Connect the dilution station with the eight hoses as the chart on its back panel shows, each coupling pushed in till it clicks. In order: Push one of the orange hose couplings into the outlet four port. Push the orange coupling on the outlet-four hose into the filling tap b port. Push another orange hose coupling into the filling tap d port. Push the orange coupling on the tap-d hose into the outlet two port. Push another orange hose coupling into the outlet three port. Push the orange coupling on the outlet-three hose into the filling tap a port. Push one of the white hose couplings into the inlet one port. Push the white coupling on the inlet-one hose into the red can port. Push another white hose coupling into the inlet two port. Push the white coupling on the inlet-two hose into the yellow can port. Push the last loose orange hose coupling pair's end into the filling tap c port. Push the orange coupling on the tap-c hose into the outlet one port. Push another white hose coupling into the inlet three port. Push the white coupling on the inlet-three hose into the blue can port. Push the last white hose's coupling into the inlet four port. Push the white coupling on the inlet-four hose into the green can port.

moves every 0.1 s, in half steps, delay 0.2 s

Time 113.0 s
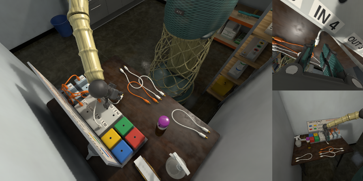C560 R464685350520591538411500546027e431574432

hold
R511524509500496500500
R520546513500494500500
R518552512
R508540506
R502528504
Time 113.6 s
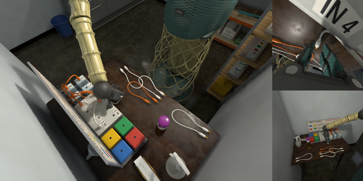C560 R467693352519591538410500544027e432578431

R500514500
R500506500
R500506500500500500473
hold
hold
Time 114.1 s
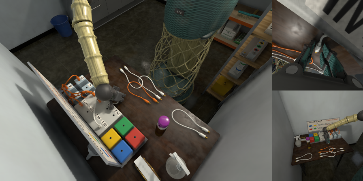C560 R467696353519591538410500544022e432580430

hold
hold
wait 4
R503480500499500502500e502476501
R504452495492500504500
R512424476480500509500
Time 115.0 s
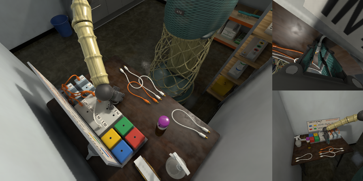C560 R467695353518591538410500544015e432579430

R522414456468502515500
R530422437461502520500
R536436423457502522500
R538442420453502524500
R536440423450502524500
